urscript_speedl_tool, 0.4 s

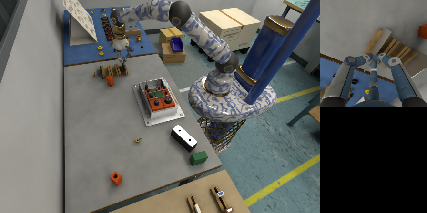R -186 636 889, 0 100 1, -95 0 -32, 0, tips 0 -10 147, 6 4 146, -6 4 146. Base. Camera 705, 5 77 64, 100 -7 0

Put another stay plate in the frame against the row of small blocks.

speedl(in_tool([0.000, 0.000, -0.036, 0.00, 0.00, 0.00]), a=5)
rq_move(253)
set_thumb([0.000, 0.004, -0.003])
set_index([-0.005, -0.003, -0.004])
set_middle([0.006, -0.002, -0.004])
set_base([0.000, 0.000, 0.000])
